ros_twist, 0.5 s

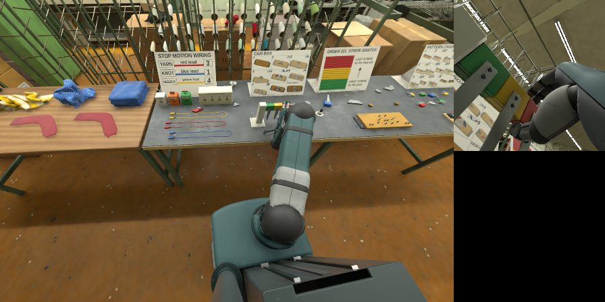R 681 -295 136, 90 -41 -15, 11 -12 99, 42, tips 15 18 124, 21 74 125, 4 76 125. Base. Camera 10 162 758, 55 -9 -83, -16 -99 0

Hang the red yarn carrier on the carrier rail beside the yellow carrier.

twist: {linear: {x: -0.050, y: 0.021, z: 0.025}, angular: {x: 0.04, y: 0.11, z: -0.01}}
gripper: {position: 0.026}
thumb: {thumb_x: 0.002, thumb_y: 0.031, thumb_z: -0.005}
index: {index_x: 0.000, index_y: -0.019, index_z: -0.004}
middle: {middle_x: 0.000, middle_y: -0.012, middle_z: -0.002}
cmd_vel: {linear: {x: 0.000, y: 0.000}, angular: {z: 0.000}}
